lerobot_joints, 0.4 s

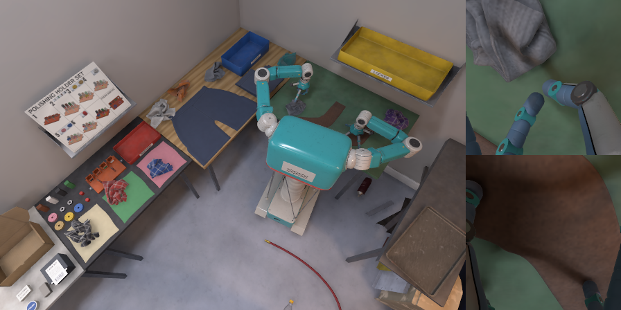R joints 62 62 -56 132 83 -95 -51, 348 -227 813, 0 -1 -100, -66 75 0, 126, tips 0 -71 123, 95 0 110, 0 70 122, -92 0 112. L joints 93 55 -76 96 -81 89 144, 493 198 895, 0 1 -100, 11 99 1, 3, tips 0 8 123, 96 0 109, 0 -8 123, -96 0 109. Torso joints 328. Base. Camera -753 -31 2350, 37 27 -89, 46 -89 -8
{"right_j1.pos": 62.1, "right_j2.pos": 62.4, "right_j3.pos": -55.7, "right_j4.pos": 131.9, "right_j5.pos": 82.6, "right_j6.pos": -95.4, "right_j7.pos": -51.5, "right_grip.pos": 100, "right_thumb_x.pos": 0.0, "right_thumb_y.pos": -71.5, "right_thumb_z.pos": 123.3, "right_index_x.pos": 94.6, "right_index_y.pos": 0.0, "right_index_z.pos": 110.0, "right_middle_x.pos": 0.0, "right_middle_y.pos": 69.7, "right_middle_z.pos": 122.4, "right_ring_x.pos": -91.8, "right_ring_y.pos": 0.0, "right_ring_z.pos": 112.4, "left_j1.pos": 93.0, "left_j2.pos": 55.1, "left_j3.pos": -76.0, "left_j4.pos": 96.3, "left_j5.pos": -81.2, "left_j6.pos": 88.8, "left_j7.pos": 144.1, "left_grip.pos": 2, "left_thumb_x.pos": 0.0, "left_thumb_y.pos": 8.2, "left_thumb_z.pos": 123.2, "left_index_x.pos": 95.6, "left_index_y.pos": 0.0, "left_index_z.pos": 108.8, "left_middle_x.pos": 0.0, "left_middle_y.pos": -8.3, "left_middle_z.pos": 122.9, "left_ring_x.pos": -95.9, "left_ring_y.pos": 0.0, "left_ring_z.pos": 108.9, "t1.pos": 328.4, "forward.pos": 0.0, "left.pos": 0.0, "turn_left.pos": 0.0}

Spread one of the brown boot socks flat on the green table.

{"right_j1.pos": 64.4, "right_j2.pos": 56.6, "right_j3.pos": -57.4, "right_j4.pos": 129.1, "right_j5.pos": 81.7, "right_j6.pos": -96.7, "right_j7.pos": -48.7, "right_grip.pos": 99, "right_thumb_x.pos": 0.0, "right_thumb_y.pos": -67.6, "right_thumb_z.pos": 123.3, "right_index_x.pos": 96.2, "right_index_y.pos": 0.0, "right_index_z.pos": 108.5, "right_middle_x.pos": 0.0, "right_middle_y.pos": 70.7, "right_middle_z.pos": 123.4, "right_ring_x.pos": -95.3, "right_ring_y.pos": 0.0, "right_ring_z.pos": 109.1, "left_j1.pos": 93.0, "left_j2.pos": 55.1, "left_j3.pos": -76.0, "left_j4.pos": 96.3, "left_j5.pos": -81.2, "left_j6.pos": 88.8, "left_j7.pos": 144.1, "left_grip.pos": 3, "left_thumb_x.pos": 0.0, "left_thumb_y.pos": 8.4, "left_thumb_z.pos": 123.3, "left_index_x.pos": 95.9, "left_index_y.pos": 0.0, "left_index_z.pos": 108.5, "left_middle_x.pos": 0.0, "left_middle_y.pos": -9.0, "left_middle_z.pos": 123.1, "left_ring_x.pos": -96.2, "left_ring_y.pos": 0.0, "left_ring_z.pos": 108.6, "t1.pos": 328.3, "forward.pos": 0.0, "left.pos": 0.0, "turn_left.pos": 0.0}
